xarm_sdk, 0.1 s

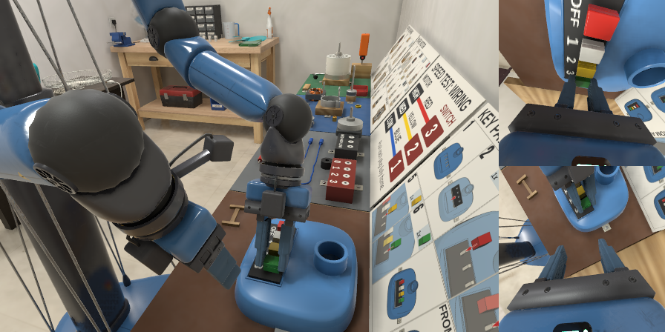R 473 -227 149, 13 39 -91, 94 -33 0, 61. L 530 -127 71, 0 -42 -91, 100 0 0, 26. Base. Camera 626 -473 443, -30 82 -49, 95 32 -5
right.set_servo_cartesian([473.3, -226.9, 149.0, -180.0, -24.3, 70.9])
right.set_gripper_position(550)
left.set_servo_cartesian([529.8, -127.2, 70.8, -179.9, 25.1, 90.0])
left.set_gripper_position(231)
base.move(0.0, 0.0, 0.0)

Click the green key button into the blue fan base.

right.set_servo_cartesian([472.4, -226.5, 149.3, -180.0, -24.3, 70.9])
left.set_servo_cartesian([529.9, -127.3, 71.4, -179.9, 25.2, 90.0])
left.set_gripper_position(352)
base.move(0.0, 0.1, 0.0)
